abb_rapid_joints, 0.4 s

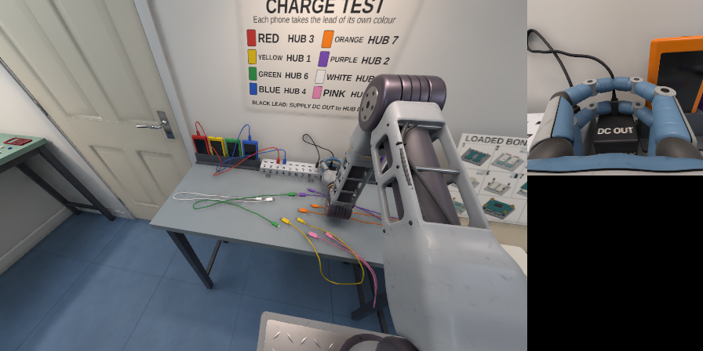R joints 0 62 119 2 -95 92, 950 -7 932, 100 -3 9, -2 -100 -3, 0, tips 18 -7 131, 18 5 133, -18 9 130, -18 -11 131. Torso joints 438. Base. Head 9 42. Camera 281 203 1415, 73 11 -67, 15 -99 0
MoveAbsJ [0.0,61.6,118.5,1.5,-95.5,91.9], vmax, fine, tool0;
g_MoveTo 0.0;
Set_thumb [18.1,-7.4,131.5];
Set_index [18.4,4.6,133.0];
Set_middle [-18.4,9.4,130.3];
Set_ring [-18.4,-10.9,130.7];
Set_torso [437.8];
Set_base [0.0,0.0,0.0];
Set_head [8.7,42.4];

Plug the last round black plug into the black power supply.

MoveAbsJ [0.0,61.1,119.7,1.5,-95.4,91.9], vmax, fine, tool0;
g_MoveTo 48.4;
Set_thumb [18.2,-34.2,130.6];
Set_index [18.4,33.5,130.5];
Set_middle [-18.4,34.4,130.5];
Set_ring [-18.4,-34.4,130.7];
Set_head [8.6,42.4];
